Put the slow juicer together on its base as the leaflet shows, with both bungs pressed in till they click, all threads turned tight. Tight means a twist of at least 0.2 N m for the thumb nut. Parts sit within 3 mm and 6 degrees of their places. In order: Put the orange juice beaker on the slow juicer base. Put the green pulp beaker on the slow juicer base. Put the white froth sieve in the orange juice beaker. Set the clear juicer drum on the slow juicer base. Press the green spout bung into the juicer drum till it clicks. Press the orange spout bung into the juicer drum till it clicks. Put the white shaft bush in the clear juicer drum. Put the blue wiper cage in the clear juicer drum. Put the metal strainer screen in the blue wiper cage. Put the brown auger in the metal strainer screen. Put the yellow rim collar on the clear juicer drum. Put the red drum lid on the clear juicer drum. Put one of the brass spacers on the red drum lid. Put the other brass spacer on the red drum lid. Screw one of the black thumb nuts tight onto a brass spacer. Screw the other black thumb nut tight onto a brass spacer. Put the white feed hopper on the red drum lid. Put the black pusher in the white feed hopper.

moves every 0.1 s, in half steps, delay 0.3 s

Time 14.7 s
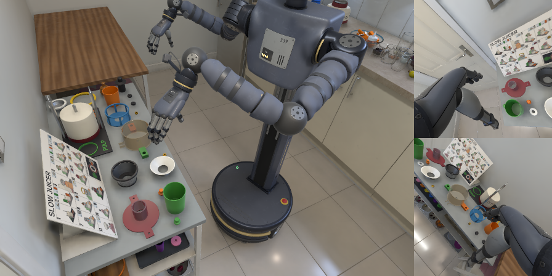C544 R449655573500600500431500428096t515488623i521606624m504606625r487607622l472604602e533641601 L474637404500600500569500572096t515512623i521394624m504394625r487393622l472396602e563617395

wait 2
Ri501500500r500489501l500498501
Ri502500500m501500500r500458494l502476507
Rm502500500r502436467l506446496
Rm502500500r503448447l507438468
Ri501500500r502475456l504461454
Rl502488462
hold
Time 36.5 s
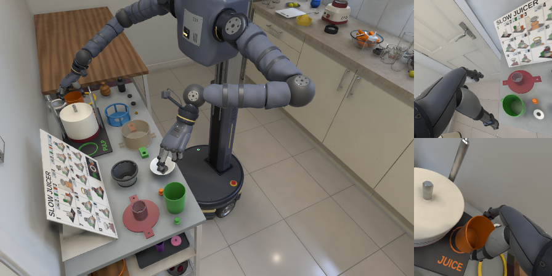C544 R334709534500600500410500456080t515499625i524594626m506594625r490542556l478542551e396634610 L478665398500600500554500584096t515512623i524395624m506394625r490460566l479461560e573609418

hold
R500502500
R499514503498498501500
R499528503497498503500
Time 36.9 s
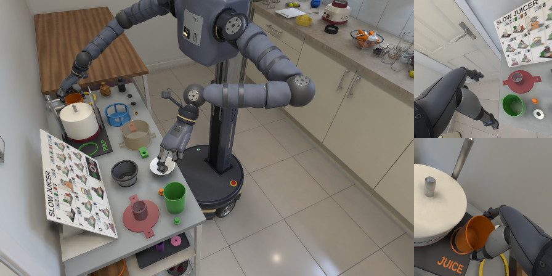C544 R334710534500600500411500455080t515499625i524594626m506594625r490542556l478542551e396634609 L478665398500600500554500584096t515512623i524395624m506394625r490460566l479461560e573609418

R499532503
R500526500
R500522500
R500518500
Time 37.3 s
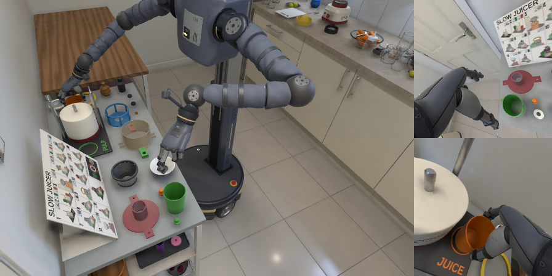C544 R334715534499600499411498454080t515499625i524594626m506594625r490542556l478542551e397636608 L478665398500600500554500584096t515512623i524395624m506394625r490460566l479461560e573609418

R501510502
hold
hold
hold
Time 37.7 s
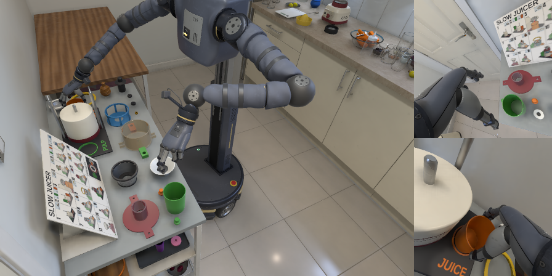C544 R334718534498600499411498454080t515499625i524594626m506593625r490542556l478542551e398638607 L478665398500600500554500584096t515512623i524395624m506394625r490460566l479461560e573609418

R498500501
hold
hold
hold
R500500500
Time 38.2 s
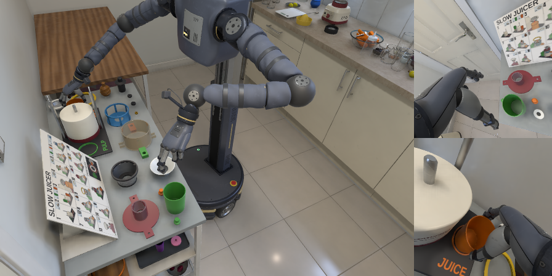C544 R334718534499600499411498454080t515499625i524594626m506593625r490542556l478542551e398638607 L478665398500600500554500584096t515512623i524395624m506394625r490460566l479461560e573609418

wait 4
Rt500510501i500495500m500494500
Rt501500500i500499500m500499500
Rt500499500i500502500m500502500
Rt500498500i500503500m500503500
Rt499497500i500504500m500504500
Rt500493499i499505500m500510500r500499502l500499501
Rt500493499i499506500m500510500r500498506l501498505
Ri500506499r500499505l500499504
Ri500504499r500499503l501498504
